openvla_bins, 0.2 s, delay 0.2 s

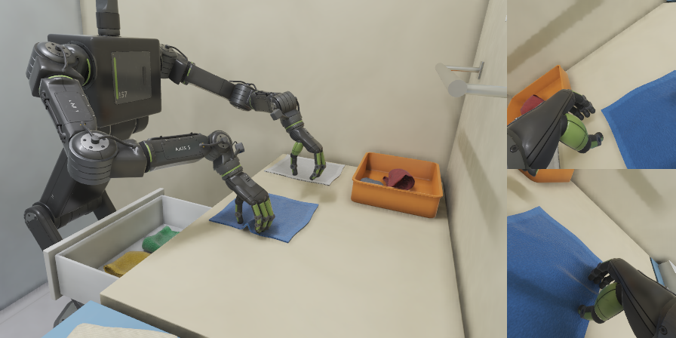R -3 140 957, -6 94 33, 92 18 -36, 52, tips 16 13 125, 21 80 125, 4 80 125, -12 76 122, -28 78 109. L 154 14 1108, -13 96 24, -90 -22 38, 40, tips 15 -20 124, 21 -75 125, 4 -74 126, -12 -75 122, -28 -76 109. Base. Camera 1293, 5 -94 -34

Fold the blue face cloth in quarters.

128 129 126 128 128 128 135 128 128 128 128 128 128 128 128 128 128 128 128 128 128 128 128 128 126 128 126 128 106 128 128 128 128 128 128 128 128 128 128 128 128 128 128 128 128 128 128
